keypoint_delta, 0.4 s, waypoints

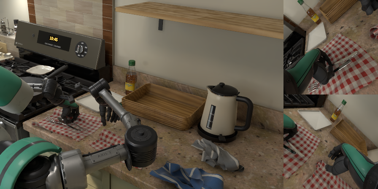R -120 644 1119, -5 100 1, 39 1 92, 26, tips 15 26 125, 21 67 125, 4 67 125, -13 68 122, -28 70 109. L -295 712 1203, -4 100 -5, -52 -6 -85, 0, tips 17 -39 106, 19 -54 108, 7 -44 65, -10 -42 57, -22 -41 52. Base. Camera 1638, 2 42 91, 100 -4 0

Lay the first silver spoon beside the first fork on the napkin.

R500499500498501496502501504t500501500i500500500m500500500r500501500l500500500 L500506500t500497499i500503498m500500501r500500500l500500500 B500500500
